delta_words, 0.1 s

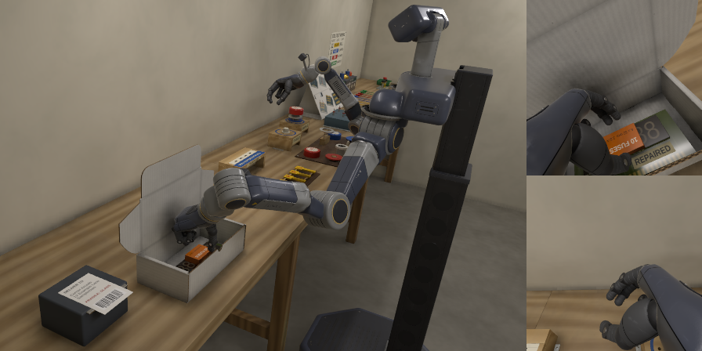R 85 411 1811, -42 79 -45, -73 0 68, 30, tips 15 25 124, 24 69 125, 6 70 125, -10 40 66, -22 39 60. L -102 571 939, 11 97 23, 90 0 -43, 49, tips 15 -14 124, 24 -79 126, 6 -79 125, -10 -40 65, -22 -40 58. Base. Camera 1495, 3 38 92, 100 -9 0

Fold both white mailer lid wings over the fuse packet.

R right 0 tipaway 0 open 1t500499500i500500500m500500500r499500500l500500500 L right 11 up 37 away 9 tipaway 1 ccw 1 tipleft 3 close 5t500496500i499506499m500504500r500500500l501501501 B500500500
